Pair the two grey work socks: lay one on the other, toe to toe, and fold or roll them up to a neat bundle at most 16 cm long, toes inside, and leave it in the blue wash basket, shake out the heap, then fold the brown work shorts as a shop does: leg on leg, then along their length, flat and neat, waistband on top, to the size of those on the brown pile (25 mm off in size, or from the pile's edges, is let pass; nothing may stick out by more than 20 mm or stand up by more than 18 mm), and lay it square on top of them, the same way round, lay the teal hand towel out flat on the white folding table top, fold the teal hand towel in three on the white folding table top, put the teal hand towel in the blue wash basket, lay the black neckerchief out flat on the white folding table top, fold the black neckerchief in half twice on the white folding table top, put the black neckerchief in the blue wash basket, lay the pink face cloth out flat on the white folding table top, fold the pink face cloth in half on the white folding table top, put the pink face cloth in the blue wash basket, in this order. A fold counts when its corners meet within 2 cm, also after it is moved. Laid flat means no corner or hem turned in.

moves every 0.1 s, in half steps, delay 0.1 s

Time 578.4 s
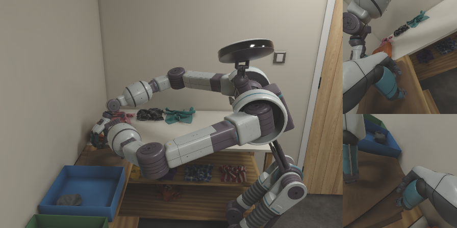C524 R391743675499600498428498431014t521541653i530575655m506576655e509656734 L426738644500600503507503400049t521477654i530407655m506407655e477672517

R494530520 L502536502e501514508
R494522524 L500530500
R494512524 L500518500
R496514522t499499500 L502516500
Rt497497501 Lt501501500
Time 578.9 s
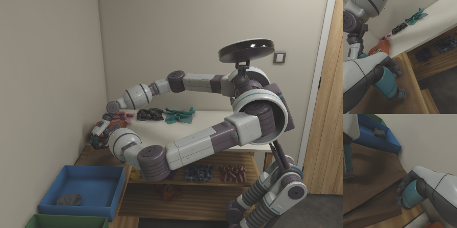C524 R389746679498600498428497430012t524543653i530576655m506576655e509660733 L426744644500600503507503400049t521476654i530407655m506407654e477675518

Rt497496501 L498508502
Rt496495501 Lt501502499
hold
Rt495494501 Li500499500
Rt495494501i500498499 L498508500m500499500
R499514508t494494501 L498510500
Rt494493501 Lt501501501
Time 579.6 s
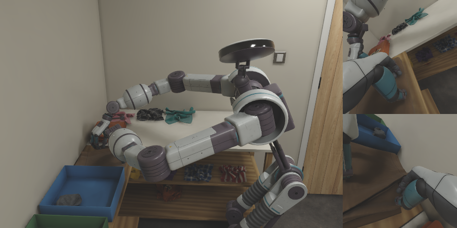C524 R389746680498600498428497431012t523543653i530575654m506576655e509661733 L426744644500600503507503400050t521477652i530407654m506407654e477675518

L500512500
Rt494492501 Lm500499501
R499516508 L498514500t500501501
Rt494492501i499499500
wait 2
Rt495492502
Ri500499500
Lt500502500i500499501
hold
Rt497496501i500498500m500498500 Lt500503500i501498501m500498501
R499510510t499503500i500495500m500494499 L498508500498498498500t500507500i501494500m500494501
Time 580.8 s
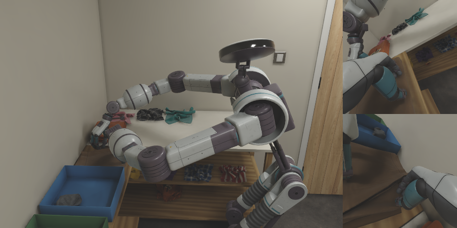C524 R389746680498600498428497431013t521542653i529575655m506575655e509661733 L426744644499600504507504400050t522477653i530407655m506407655e477676518

R499502510500502502500t500504500 L498498500498496498500t500509500i500492500m500492501
R497488506t500504500i500493500m500494500 L496486500496494500500t500509499i500492499m500492500
R500474504498504504500t499504500i500493499m500495500 L496472500496494500500
R500464498498506504500t499504500i500493499m500495500 L494462499496492500500t500506500
R502464498497506506500t500504500i500493499m500495500 L492462495498490500500t500504500i500498500m500502500
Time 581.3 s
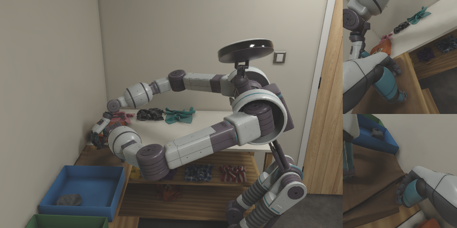C524 R389742681496600497426495433000t521548653i530567655m506566654e511658736 L425740644500600501512501401067t521486653i530399654m506398655e477672518

R500468496495508508500t500505500m500495500 L488468495500484500500t500499500i500502500
R500480496493510509500t500505500i500495500m500496500e515484517 L485476491500478500500t500496500i500503500m500503499e497474486
R497486490491510509500t500506500m500499500 L479484488500474500500t500496500e499472484
R493484487493510511500t501514495i500490496m500496498 L472484481500472500500m500501500
R492486481493510511500t500502499i500500499m500503500 L468486477500472500500
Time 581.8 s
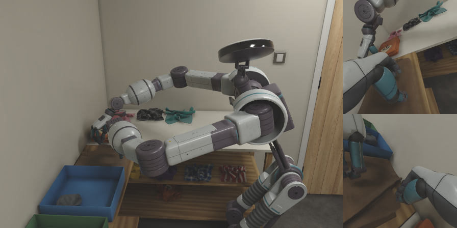C524 R388736679488599492421485440000t521550655i530563655m506562655e514654740 L421733641500600501531501405062t522483653i530401654m506401654e476666514

R492488477493510511500m500503500 L464488475500472500500
R490490477491510511500t501502499i500503500 L460490472500472502500
R486488475491510511500 L456488472500472502500
R484492475493512511500 L456490472500472502500
R485492471493512511500i500503500 L456492472500472502500e501488492
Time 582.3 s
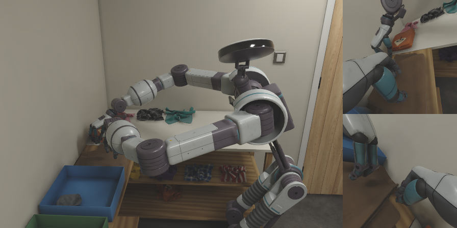C524 R384732672477596487418474449000t520548654i530562654m506564655e514651740 L410730634499600501554501416062t522483653i530401654m506402655e477663511

R487496471493510511500i500503500 L456496472500472502500e501488494
R486496473493510511500i500504500e493504493 L456496474502474502500e500492496
R486500475493510511500e498534498 L458498478500474500500
R484504476493510509500i501504500e504554500 L462500481500472500500
R480502476493510511500i501503500e506568499 L461502483500472502500
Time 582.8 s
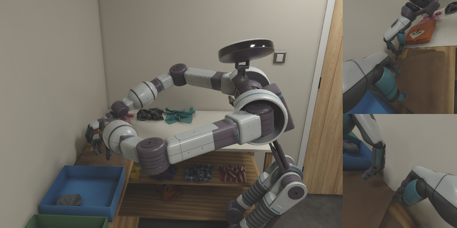C524 R380732665467593484417463459000t520548654i530562655m506564655e512653738 L399729628499600502573502431061t522483653i530401654m506402655e477661511

R480502474495510512500i501503500 L460504480500472502500
R478504474497510512500t500503499 L458506480498472502500
R474506472497510512500i500504500 L457508482498472502500
R472508471495510512500i500503500 L455512482500472502500
R474510474495510512500t501503499i500503500 L455514482500472502500
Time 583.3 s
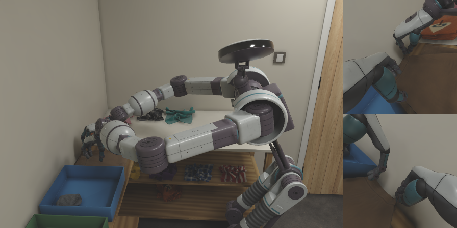C524 R374732658457589484417454468000t520548654i530562655m506564655e513672735 L388730623498600501588503452061t522483653i530401654m506402655e476663514

R476512476497510512500i500503500 L459516484498472500500e494502524
R478512474497510512500i500503500 L465516489498474500500e494504526
R480512478497510512500t501504499i500503500 L469516489500474502500e494506524
R483514482497510510500m500499500 L475522492500472502500e496510522
R487516487497510510500i501503500 L480522496500476502500
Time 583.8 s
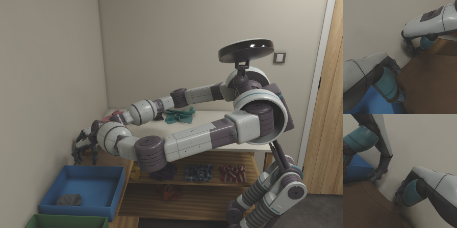C524 R368735653448584486419446476000t520548654i530562654m506564655e513689727 L379734620498600501597502474061t522483653i530401654m506402655e474664520

R493518489497508508500i501503500 L488526497498482502500
R496526496i501503500 L492530499498490502500
R496526496t501503499i500504500 L496532502
R498526498500500502500i500504500 L498532500
R500520500i500504500 L500526498500500500500
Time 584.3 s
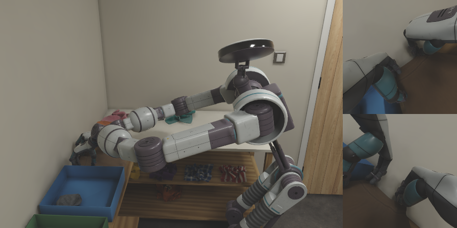C524 R366741651445582486420443480000t520548654i530562655m506564655e515699722 L377742619497600500598503483061t522483653i530401654m506402655e474669524

R500510500t501504499i500503500
Rt502518495i500491497m501492498 L500504500
R500500498t504530489i499484493m501489496 Lt500499501
Rt505537484i498479490m501488494
hold
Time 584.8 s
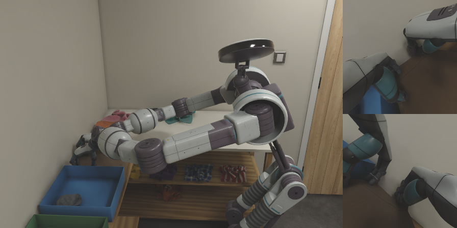C524 R366742651444582486421443480000t520553653i533560654m506560654e515700721 L377744619497600500599503483061t522482653i530401654m506402655e474670524

hold
Ri497478490
hold
hold
hold
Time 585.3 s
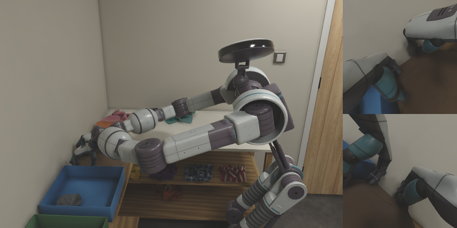C524 R366742651444582486421443480000t519553653i531560654m506560654e515700721 L377744619497600500599503483060t522482653i530401654m506402655e474670524

Ri497479490 Lt500500499
hold
hold
Lt499500500
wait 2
R500504502 L500500500
R500506502
R500510504
R499510506
R501510508 L500500500502500500500t501500500
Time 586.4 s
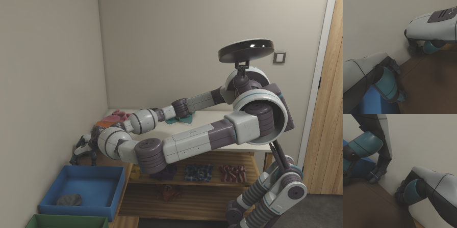C524 R366743652444582486421443480000t519553653i531560654m506560654e516701721 L377744619497600500599503483061t521482653i530401654m506402655e474670524

R501506510498500500500
R501504512
R501504516 L500502500
R501504516 Lt500501501
R501504516
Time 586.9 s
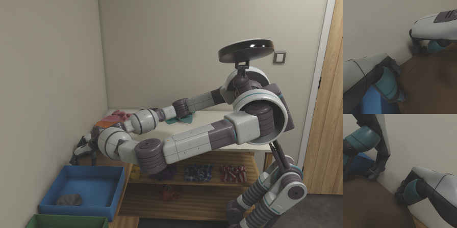C524 R366745655444582486421442480000t519553653i531560654m506560654e517701722 L377744619497600501599503483061t521482653i530401654m506402655e474670523

R501502516
R501500516 L500502500
R499500512e499488510
R499500508e497490506
Lt500500499
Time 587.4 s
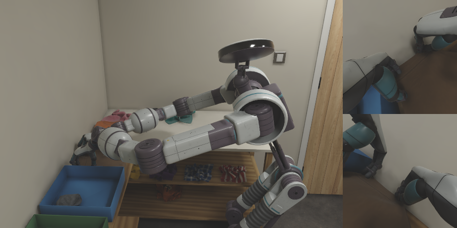C524 R366745658444582486421442480000t519553653i531560654m506560654e517699724 L377744619497600501599503483061t521482654i530401654m506402655e474670523

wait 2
R500502500
L500502500
R498504500 L500506500
R496508500 L500508500
R494510497 L500510500
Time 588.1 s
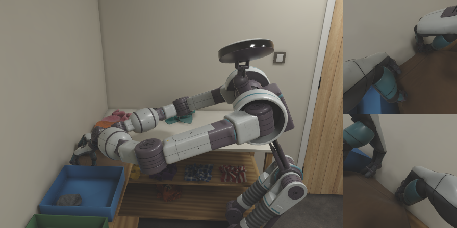C524 R366745658444582486421442480000t519553653i531560654m506560654e517699724 L377744619497600501599503483061t521482653i530401654m506402655e475670524

R492512497 L500510500i500501501
R492512499 L498512500
L498512500t501501501
R496512502 L498514500i499501500
hold
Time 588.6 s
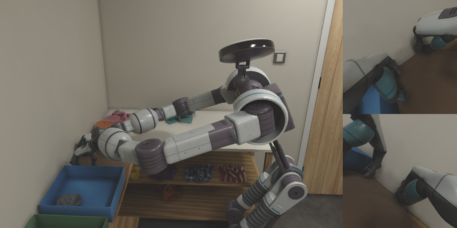C524 R365746658444582485421442480000t519553653i531560654m506561654e516700723 L377744619497600501599503483059t521481653i530402655m506402654e475670524

Lt500502500
hold
R494512501 Li500501499
hold
hold
Lt500503501
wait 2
L500514500i501500500
hold
Lt501503500i501500501
Li500500501
Lt501504500
Lt500504499
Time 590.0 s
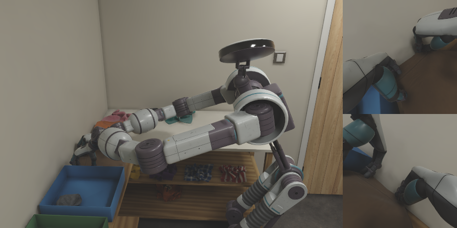C524 R365746658444582485421442480000t519554653i531560654m506561654e516700722 L377744619497600500599503483060t521482654i530402655m506402654e474670524

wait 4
Lt500503501
Li500499499
hold
Lt500502501
Li499499500
hold
hold
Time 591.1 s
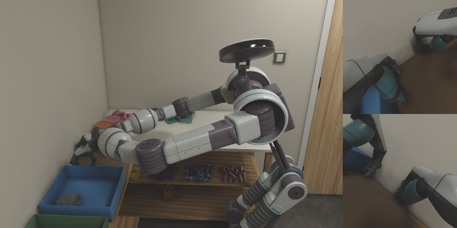C524 R365746658444582485421442480000t519554653i531560654m506561654e516700722 L377744619497600500599503483060t521482654i529401655m506402654e474670524

hold
hold
Li500500501
hold
Lt501503500
Li501500500
hold
hold
Lt500503500
hold
hold
hold
Lt500503500
Lm500499500
Li500500499
hold
hold
Lt500502500
hold
hold
hold
Li500501501
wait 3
R498512502
hold
hold
Lm500500501
Rt506532486i497479490
R498506502t505520492i498489495m500497497 L500508500
R498500502t503497499i500507500m500508499 L500502500
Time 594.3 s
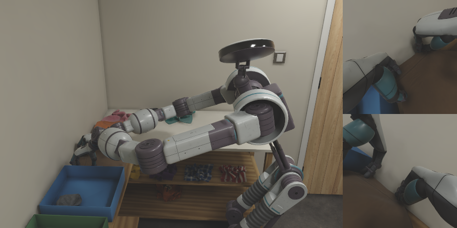C524 R365746658444582485421442480000t519554653i531561654m506561655e516700723 L377744619497600500599503483060t521482653i530402655m506402655e475670524

R498490502t503482501i500517500m500519501 L498492500
R500480504502500498500t502477501i500519500m500515501 L498480500500502502500i500500499
R504470504t502476501i499515500m500514501 L500470500m500500499
R508466505500502496500t501482500m500510500 L502466500t500499500i500499500
R510468503501502492500t500488500m500510501 L502468502
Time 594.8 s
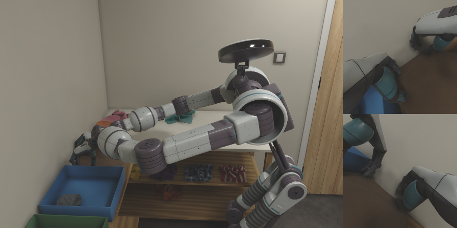C524 R366741659445582486420443480027t522532653i530582655m506578654e516696726 L377740619496600500598504482062t521484653i530402654m506402655e474668522

R508468505503502490500t500498500m500508501 L502472502
R510468505503502488500t499505501 L504476500500500502500t500499500e499482492
R514470505503502488500t499507500 L506476501
R517468508501502488500m499501500 L508476501
R519472508501504488500t500503500m500497500 L510474501502500500500
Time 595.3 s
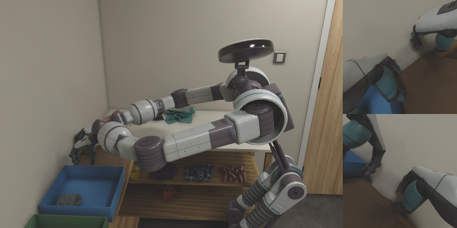C524 R369733660452587489415451480034t521531653i530583654m506587655e514684731 L378732619495600500598505482061t521483653i530402655m506402654e474664520

R521470508503504488500 L512476501502500502500
R523474508503502488500m500497500e500456520 L514478499
R525474510503502488500 L514482499
R527474508503502488500 L516482501
R529476511503502488500 L518484504500500500500
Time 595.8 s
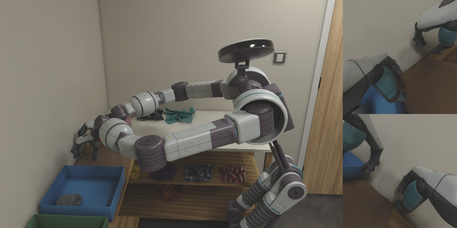C524 R375726662460591492410460482030t521533653i530583654m506583655e515675736 L381726619494600501598506482061t521483653i530402655m506402654e475662517

R529476511501502488500 L518484502500500502500
R529480511501502490500 L518488502
R527482510501502490500 L516492499
R521488508503502492500 L512494501
R516492503 L508496501
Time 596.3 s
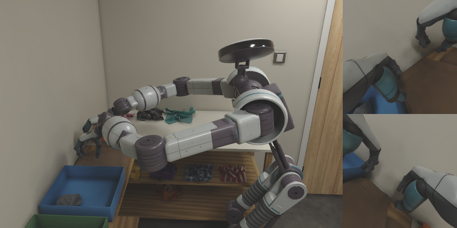C524 R383721665468595494407468483030t521533653i530583654m506583655e517669740 L386723620493600501598507483061t521483653i530402655m506402654e475661515

R508498503500500496500
R502498502500500498500 L502500500
Le498492500
hold
hold
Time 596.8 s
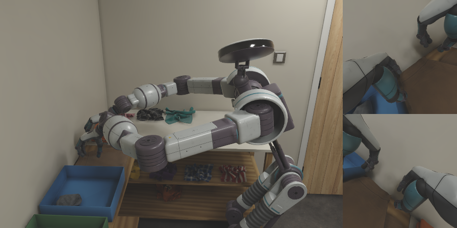C524 R385720665470595495406470483030t521533653i530583654m506583655e518669741 L387723620493600501598507482061t521483653i530402655m506402654e475660515

R506498503 L498500502500504500500t500498500i500502500m500501500
R514498505e509490511 L497502506498510502500t500495500i500505500m500505500
R521496512 L497502510498516502500t500491500i500508500m500508500
R527492514500500498500 L495500514496520504500t500489500i500510500m500510500
R533492517 L492500517496526504500t500489500i500511500m500511500
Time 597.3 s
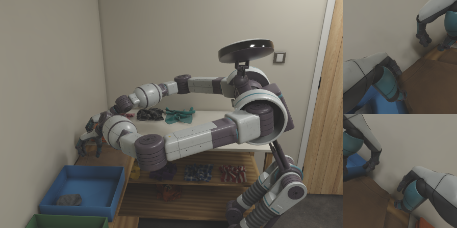C524 R388719667470595495406470483030t521533653i530583654m506583655e521667744 L386723621492600500596508475048t521476653i530408655m506408654e475660515

R537488517500500496500 L492502519496530504500t500490500i500511500m500510500
R539490517 L490502519496530504500t500496500i500505500m500504500
R537488517 L488502519496530504500t500497500i500504500m500503500
R535490517498500498500 L490502521496530504500m500501500e495492514
R535488517498500496500 L488504521496530504500t501490498i500508498m500504499e495490514
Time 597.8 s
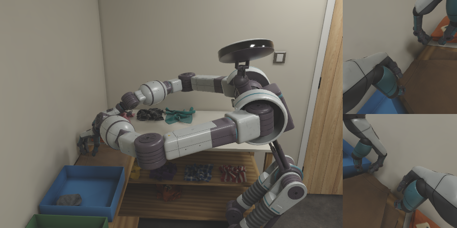C524 R397717671472596496406471483030t521533653i530583654m506583655e528665751 L383723626488599498586509450027t522466653i530420655m506419654e474659518

R533490515 L488502523495530506500t500498500i500501500m500501500
R533490515500500496500 L488504521496530504500t500495499i500503499m500502500
R531490513 L488502521496530504500t499503501i500496501m500499501
R529490513 L486504523495530506500
R527492510500500498500e519484516 L486506525497530506500
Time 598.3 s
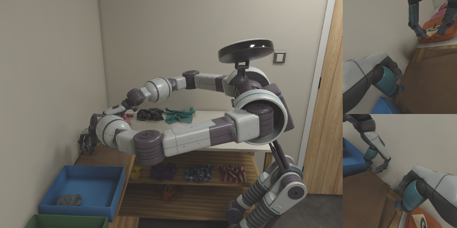C524 R406714675474596495405473484030t521533653i530583654m506583655e534663756 L380724632484599497569509428020t522462653i530422654m506421654e473659523

R525492510 L486508527497530506500
R523490510500500498500 L484510527497530506500
R523492508500500496500 L483514529499532506500
R521492510 L481516528499532506500
R521492508 L481518528497530506500
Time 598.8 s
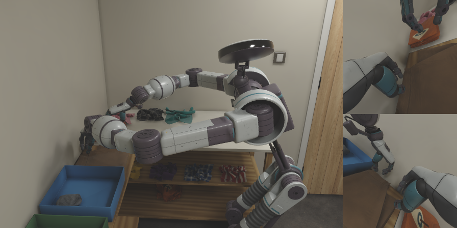C524 R412712678476597495405475484030t521533653i530583654m506583655e539661759 L376726639478598500546510412023t521463653i530420655m506420655e471663531

R521492508500502498500 L479518528497530506500e498522550
R523492510 L482522526497530506500e499524554
R523492508 L480522524497530508500e501526556
R526492506500500498500 L484524525497530508500e501528558
R527492508 L484526521497532508500e502526562
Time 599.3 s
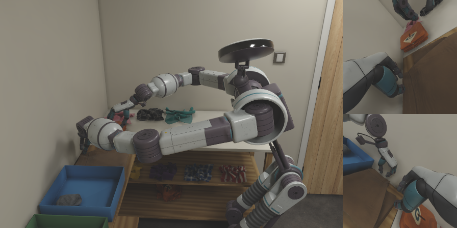C524 R418709680476597496404476484030t521533653i530583654m506583655e544659762 L370731646473596504521510403023t521463653i530420655m506420655e471670546

R531488511500500498500 L486524519497530506500
R533488509500502498500 L489524515499526506500
R536492507500502496500 L493526511497522506500
R530494505500502496500 L493524505498516504500
R522494504 L496516504498510502500
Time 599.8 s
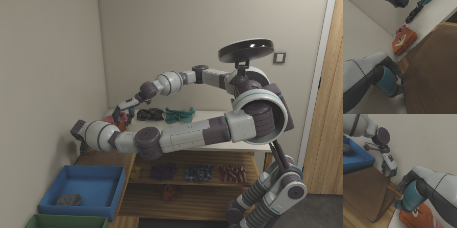C524 R427707682478598496404478486030t521533653i530583654m506583655e550657765 L367737650470595509497508400023t521463653i530420655m506420655e472674560

R510498503500502498500 L498508502500506502500
hold
R500500498
hold
L500500500
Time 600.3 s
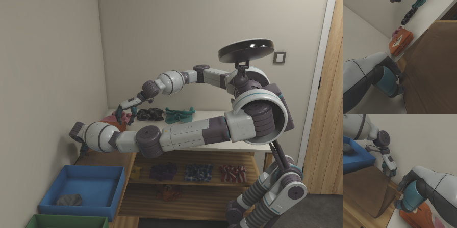C524 R429706682479598497403479487030t521533653i530583654m506583655e551657766 L367739651469595510493508401023t521463653i530420655m506420655e473675562

L500502502
L500506502
L502508504
L502510504498498500500
L501510508
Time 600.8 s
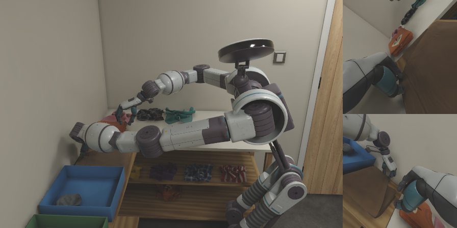C524 R429707682479598497403479486030t521533653i530583654m506583655e551657766 L367740651469595510493508401023t521463653i530420655m506420655e473675563

L503508510
R500500500 L503506510
L501504510
L501504510
L501502508
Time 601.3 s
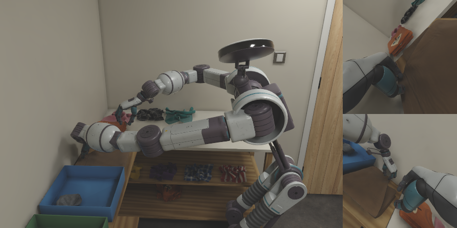C524 R429706682479598497403479486030t521533653i530583654m506583655e551657766 L368742654469595509494507400023t521464653i530420655m506420655e473676566

hold
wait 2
L500502500
L500504502
L500506502
L500506500
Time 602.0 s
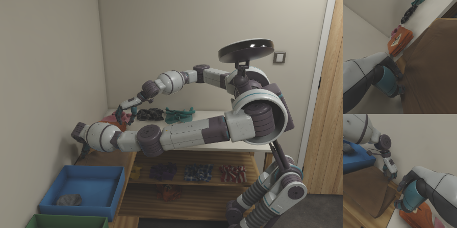C524 R429706682479598497403479486030t521533653i530583654m506583655e551657766 L368742654469595509494507400023t521464653i530420655m506420655e474676567

L500506498
L500506500
L500508500
L500508500500500498500
hold
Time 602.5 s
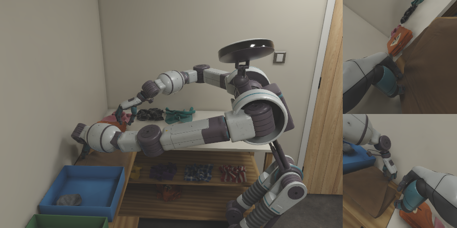C524 R429706682479598497403479486030t521533653i530583654m506583655e551657766 L368744654469595509494507400023t521463653i530420655m506420655e474676568

hold
Lt501501500
hold
Lt502501500
Lt501496500i500504500m500504500
L500506500i500505500m500505500
Lt501495500i500506500m500506500
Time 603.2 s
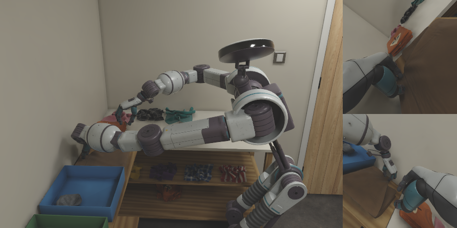C524 R429706682479598497403479486030t521533653i530583654m506583655e551657766 L368744654470595509494507400021t521463653i530422655m506422655e474676568

Lt501495500i500506500m500505500
Lt501495500
L500508500t501494498i500506498m500503499
Lt503482494i500513495m500506497
Lt503477492i499517494m500508497
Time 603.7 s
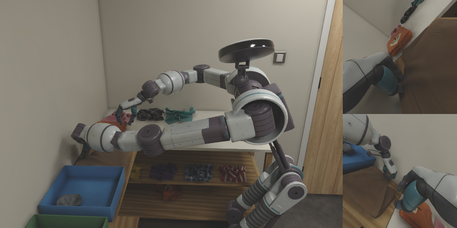C524 R429706682479598497403479486030t521533653i530583654m506583655e551657766 L368744654470595509494507400009t520457653i530428655m506429654e474676568

Lt503483495i499512496
Lt502489496m500502499
Lt502492497i500508497
Lt501496499i500506498m500499501
Lt501498500i500504499m500498502
L498508500t501500501i500503500
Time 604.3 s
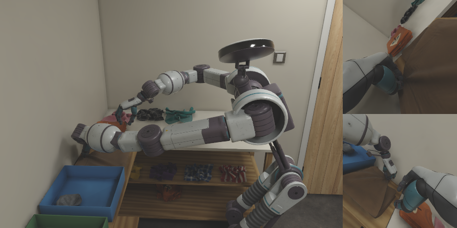C524 R429706682479598497403479486030t521533653i530583654m506583655e551657766 L368744655470595509494508401000t521450651i529432654m506434653e474677568

Lt501501501i500502500m500498501
L498508498t501502501
Lm500500501
Li500501500
Lt501502501
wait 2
Lt501502501i501499500m500499500
Lt500507501i501493501m500493500
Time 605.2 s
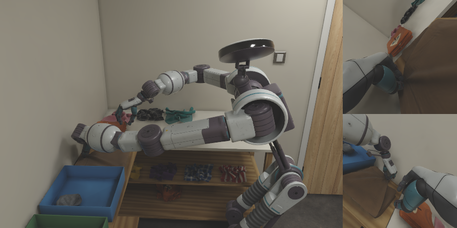C524 R429706682479598497403479486030t521533653i530583654m506583655e551657766 L368744655470595509494508401000t521453653i530433654m506432655e474677568

Lt500512501i500487501m500487500
Lt500513500i500486500m500487500
Lt501512500i500486500
Lt501512501i500490500
Lt502511501i500493500
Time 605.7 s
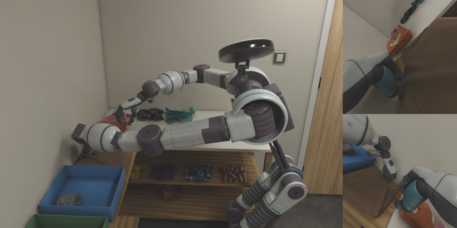C524 R429706683479598497403479487030t521533653i530583654m506583655e551657766 L368744655470595509494508401024t520461652i530417654m506418655e474677569

Lt502511502
Lt502510502i500498501
Lt502499501i500501500m500501500
Lt502490499i500507499m500504499
Lt503482496i500511497m500506498
L498506500t502483496i500510498m500506498
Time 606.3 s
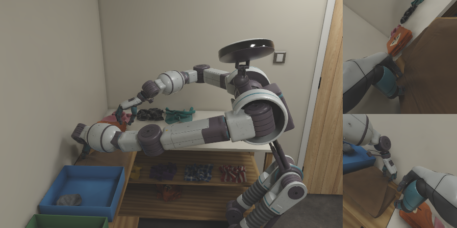C524 R429706682479598497403479486030t521533653i530583654m506583655e551657766 L368744654470595509494507400023t521462652i530417654m506420654e474676568

Lt502491498i500505499m500503499
L500504502t501501501i500500501
Lt500504502i500499501m500500501
L500506500t500505502i500498501
hold
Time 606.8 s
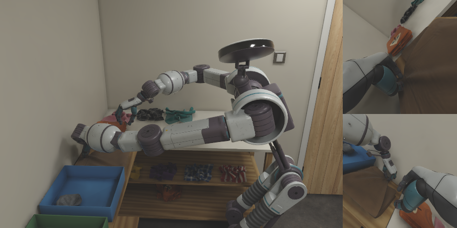C524 R429706682479598497403479487030t521533653i530583654m506583655e551657766 L368744655470595509494508400011t521454651i530422654m506424654e474677569

Lt500504501
hold
Lt500505502i500499501
Li500498501m500500501
hold
L498502500m500501500
L498500500i500501500
L498500498m500501500
L500496496
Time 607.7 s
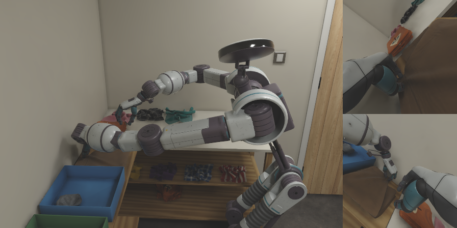C524 R429706682479598497403479486030t521533653i530583654m506583655e551657766 L368744655470595509494507400014t521457653i530421655m506425654e474676569

L500488496
L500480498m500501500
L502476500502498500500
L504474498502496500500
L506474499500492500500t500503500i500501500m500496500
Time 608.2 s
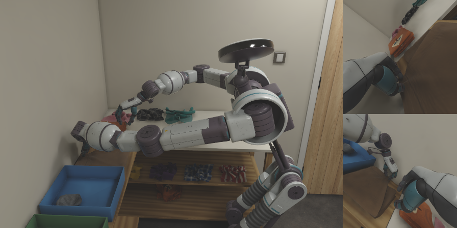C524 R429706682479598497403479486030t521533653i530583654m506583655e551657766 L368739654470595509495508400016t521459653i530421654m506426654e473675563

L506474497500492498500t500507500i500497500m500493500
L510476495500492498500m500493500
L513476493500492498500
L515476493502492498500
L515478491502492498500e493486461
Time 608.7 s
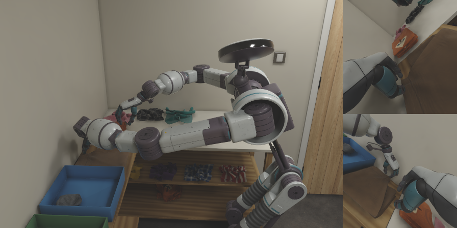C524 R429706682479598497403479486030t521533653i530583654m506583655e551657766 L371732653470595507503508400027t521466653i530418655m506418654e472673554

L515484491500494498500
L511486493500496498500
L508492497500496498500
L504494498
hold
